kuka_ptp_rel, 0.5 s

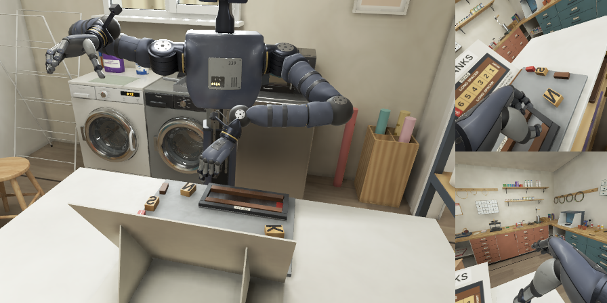R joints 63 111 -38 141 -127 61 -64, 442 -404 432, 74 21 -64, 51 -80 33, 96, tips 15 -12 123, 21 106 124, 4 106 125, -13 107 122, -28 104 102. L joints 71 25 -96 120 36 -61 59, 404 -61 79, 1 -6 -100, -67 74 -5, 22, tips 15 -22 125, 15 -73 125, 6 -44 74, -10 -40 66, -21 -39 60. Torso joints 757. Base. Camera 1309 -81 627, -89 8 -45, 7 100 3

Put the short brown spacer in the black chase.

L: PTP_REL {A1 1.39, A2 -9.51, A3 -5.10, A4 -2.11, A5 -9.83, A6 -1.62, A7 -7.73}
L: GRIP(21.2)
